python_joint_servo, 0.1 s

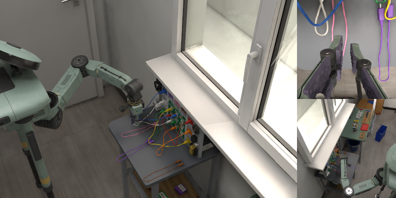R joints -43 96 82 117 -99 -94 -66, 642 -118 859, 0 0 -100, -14 -99 0, 12. Torso joints 612. Base. Camera -63 -1390 2361, 39 63 -68, 84 -54 -1
arm.servo_j([-0.748, 1.675, 1.433, 2.033, -1.726, -1.647, -1.158])
arm.gripper.move(0.012)
torso.move(0.612)
base.move(0.000, 0.000, 0.000)

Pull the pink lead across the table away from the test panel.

arm.servo_j([-0.753, 1.619, 1.504, 2.057, -1.640, -1.607, -1.134])
